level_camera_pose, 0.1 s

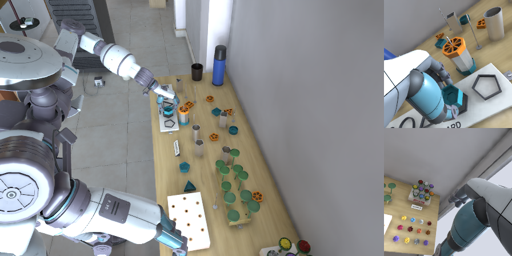R -93 485 177, 0 100 0, 99 0 -12, 119, tips 21 -14 152, 30 130 154, 6 130 155. L -138 1026 1146, 0 100 0, -99 0 -15, 46, tips 22 -24 153, 33 -90 154, 9 -90 154. Base. Camera 1931, 0 72 69, 100 0 0
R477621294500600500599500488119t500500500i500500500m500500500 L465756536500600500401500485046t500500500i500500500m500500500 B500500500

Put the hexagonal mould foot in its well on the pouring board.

L465757537501600501401501486031t499487498i499507499m500507498
